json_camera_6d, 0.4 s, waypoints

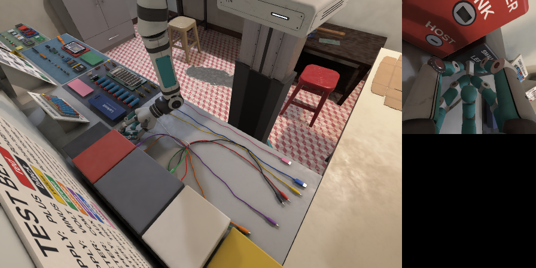R -320 -7 800, -83 55 13, -42 -75 51, 24, tips 0 -29 146, 28 -9 147, 7 8 147, 12 -17 93, -5 -3 145. Base. Camera 669, -3 -60 -80
{"arm": {"position": [-0.320, -0.007, 0.800], "rotation": [-0.371, -0.365, -0.854, -0.423, -0.752, 0.505], "gripper": 0.024, "thumb": [0.000, -0.029, 0.146], "index": [0.028, -0.009, 0.147], "middle": [0.007, 0.008, 0.147], "ring": [0.012, -0.017, 0.093], "little": [-0.005, -0.003, 0.145]}, "base": [0.000, 0.000, 0.000]}

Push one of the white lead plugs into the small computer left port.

{"arm": {"position": [-0.320, -0.008, 0.800], "rotation": [-0.372, -0.365, -0.854, -0.422, -0.753, 0.505], "gripper": 0.025, "thumb": [0.000, -0.029, 0.146], "index": [0.028, -0.009, 0.147], "middle": [0.007, 0.010, 0.147], "ring": [0.012, -0.017, 0.093], "little": [-0.010, -0.004, 0.146]}, "base": [0.000, 0.000, 0.000]}
